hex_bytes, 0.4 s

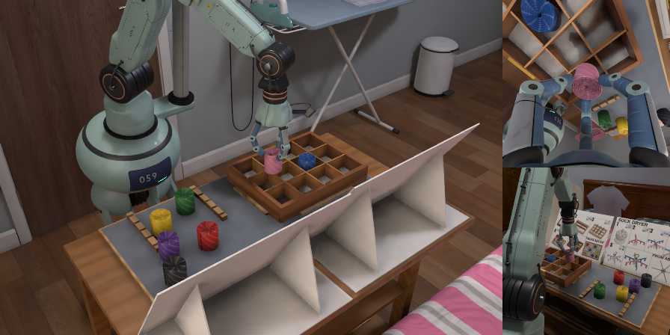R 50 722 1132, -1 100 -1, -51 -1 -86, 43, tips 0 -30 146, 25 15 146, -26 15 146. Base. Camera 869, -1 56 83, 100 1 0

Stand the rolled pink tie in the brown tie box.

82D2D37F781D7FF5A8CDA800800800800800800800800800800800800
